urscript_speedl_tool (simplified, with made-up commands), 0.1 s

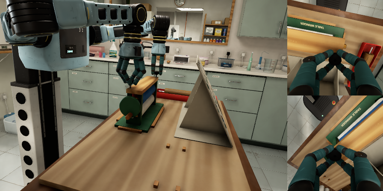R -39 146 687, 0 100 0, 86 0 52, 5, tips 19 -10 131, 19 11 130, -19 10 130, -19 -11 130. L 73 146 926, 0 100 0, 10 0 100, 7, tips 19 11 130, 19 -12 131, -19 -10 130, -19 10 130. Base. Camera 340, 2 28 96, 100 -6 0

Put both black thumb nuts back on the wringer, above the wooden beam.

right: speedl(in_tool([-0.002, 0.001, 0.019, 0.00, 0.00, 0.00]), a=5)
right: rq_move(255)
right: set_thumb([0.000, 0.000, 0.000])
right: set_index([0.000, 0.000, 0.000])
right: set_middle([0.000, 0.000, 0.000])
right: set_ring([0.000, 0.000, 0.000])
left: speedl(in_tool([0.002, -0.007, 0.015, 0.00, 0.00, 0.00]), a=5)
left: rq_move(255)
left: set_thumb([0.000, 0.000, 0.000])
left: set_index([0.000, 0.000, 0.000])
left: set_middle([0.000, 0.000, 0.000])
left: set_ring([0.000, 0.000, 0.000])
set_base([0.000, 0.000, 0.00])
